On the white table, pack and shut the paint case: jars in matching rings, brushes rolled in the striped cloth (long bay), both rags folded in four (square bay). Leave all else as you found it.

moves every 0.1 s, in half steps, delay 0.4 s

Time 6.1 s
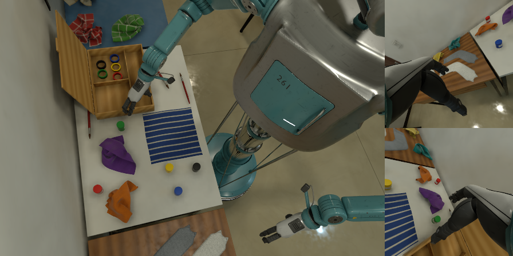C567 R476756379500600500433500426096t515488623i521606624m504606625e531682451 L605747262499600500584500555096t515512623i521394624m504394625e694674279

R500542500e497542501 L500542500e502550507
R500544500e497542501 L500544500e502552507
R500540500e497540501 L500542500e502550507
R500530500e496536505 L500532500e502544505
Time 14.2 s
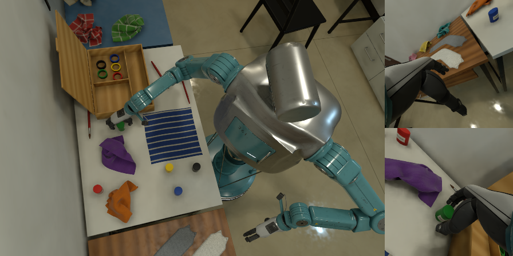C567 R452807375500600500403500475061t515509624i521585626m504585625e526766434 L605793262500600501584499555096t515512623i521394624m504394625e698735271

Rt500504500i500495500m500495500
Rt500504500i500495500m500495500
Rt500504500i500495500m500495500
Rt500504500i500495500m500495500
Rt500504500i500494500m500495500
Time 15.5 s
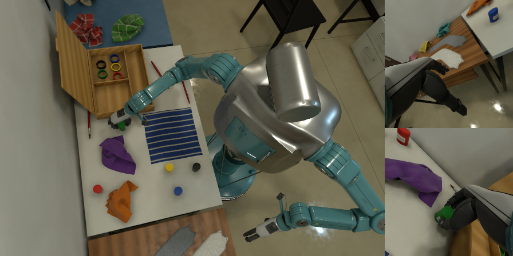C567 R452807375500600500403500475032t515521625i521568626m504568626e526766434 L605793262500600501584499555096t515512623i521394624m504394625e698735271

Rt501515497m500497499
Ri499491498m500496499
Rm500495498
hold
hold
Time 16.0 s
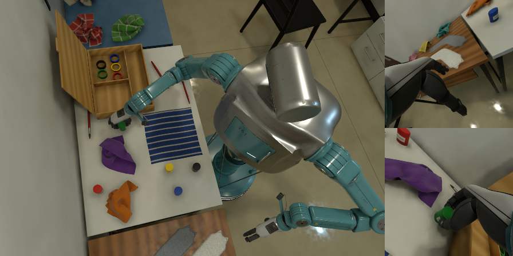C567 R452807375500600500403500475029t515523624i522567626m504567625e526766434 L605793262500600501584499555096t515512623i521394624m504394625e698735271

R500478500
R501452498500504500500
R499428497500506500500
R499416497500508500500
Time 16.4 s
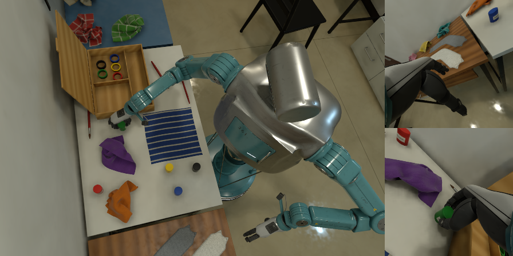C567 R452807375500600500403500475029t515523624i521567626m504567625e526766434 L605793262500600501584499555096t515512623i521394624m504394625e698735271

R496414509501508498500
R490422526501510498500
R481442549500512500500
R473462569500516500500
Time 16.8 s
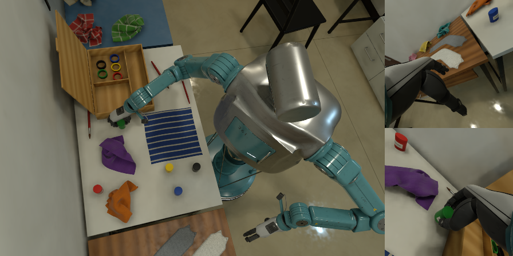C567 R452796374500600500402500478029t515523624i521567626m504567625e522764434 L605793262500600501584499555096t515512623i521394624m504394625e698735271

R468480582500518500500
R468490584500518500500
R468496584502518501500
R469498587502516501500
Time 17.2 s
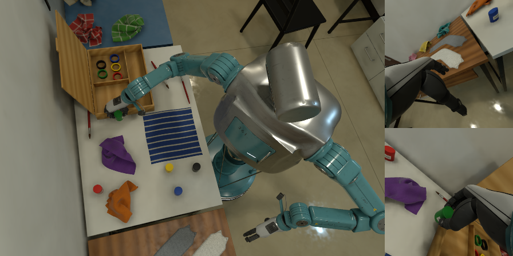C567 R450782382500600500401500486029t515523624i521567626m504567625e519760437 L605793262500600501584499555096t515512623i521394624m504394625e698735271

R469500587500516500500
R470500585500514500500
R470500585502514501500
R468500584502516501500
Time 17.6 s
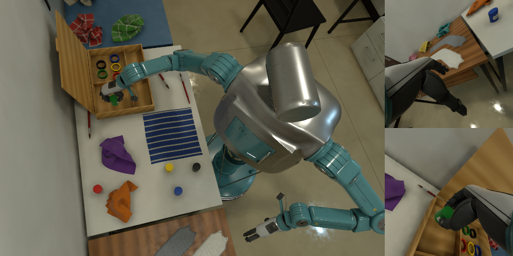C567 R442780402500600500400500500029t515523624i521567626m504567625e522759441 L605793262500600501584499555096t515512623i521394624m504394625e698735271

R467500586502516501500e495482513
R467502586502518501500e493482512
R468506584502520501500
R467514581500520500500
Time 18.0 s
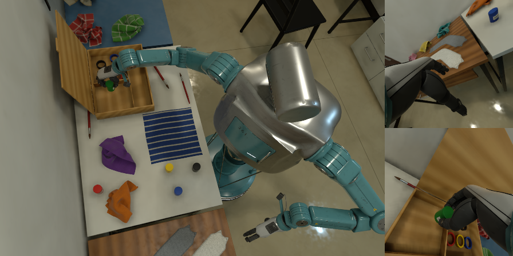C567 R436780417500600500400500509029t515523624i521567626m504567625e523757443 L605793262500600501584499555096t515512623i521394624m504394625e698735271

R465528574500516500500
R467544564502512501500
R470564540502510501500
R475576516502510501500
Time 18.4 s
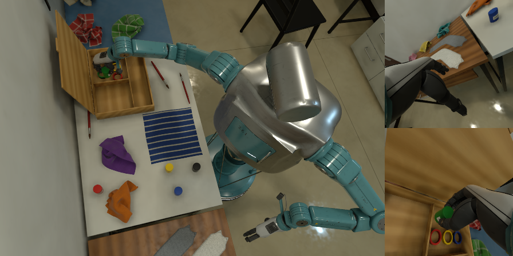C567 R428781437501600500403501524029t515523624i521567626m504567625e520754445 L605793262500600501584499555096t515512623i521394624m504394625e698735271

R482570502502508501500
R487552499499506502500
R494526500
R498508499
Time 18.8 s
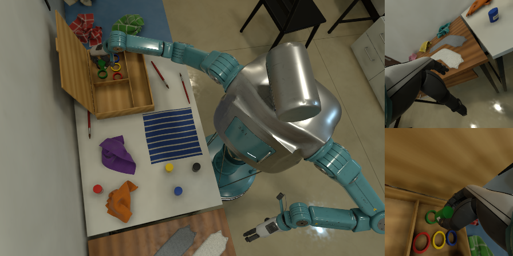C567 R423791447501600500405501531029t515523624i521567626m504567625e517754442 L605793262500600501584499555096t515512623i521394624m504394625e698735271

hold
hold
R500502500
R498504499
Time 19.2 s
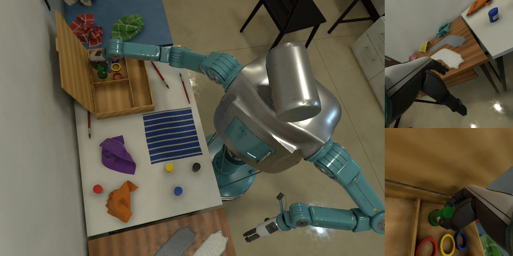C567 R420800447500600500406500535029t515523624i521567626m504567625e516755440 L605793262500600501584499555096t515512623i521394624m504394625e698735271

R497506497
R497508497
R497510497
R498512499
R500512500
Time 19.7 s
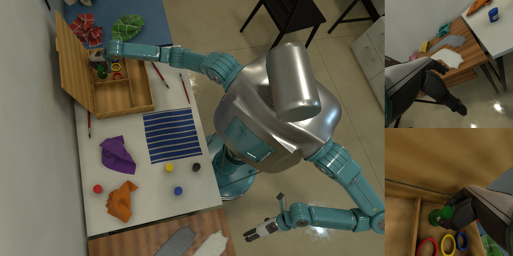C567 R420801447500600500406500535029t515523624i521567626m504567625e516755440 L605793262500600501584499555096t515512623i521394624m504394625e698735271

R500510500
R500510500
R500510500
R500512500
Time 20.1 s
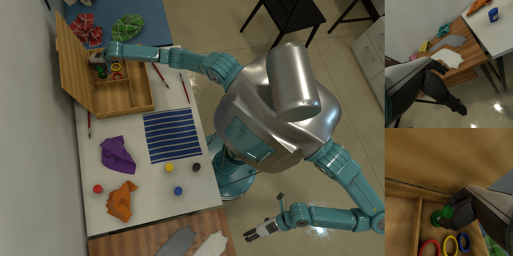C567 R420804446500600500406500535029t515523624i521567626m504567625e515756439 L605793262500600501584499555096t515512623i521394624m504394625e698735271

R500512500
R500510500
R500500500
hold
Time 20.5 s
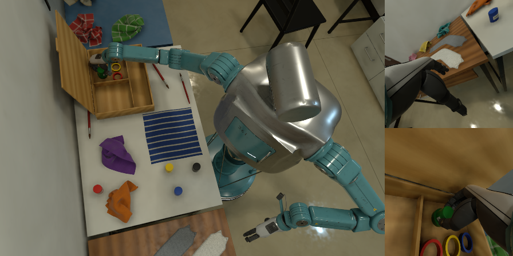C567 R420805446500600500406500535029t515523624i521567626m504567625e515756438 L605793262500600501584499555096t515512623i521394624m504394625e698735271

hold
R502500501
hold
hold
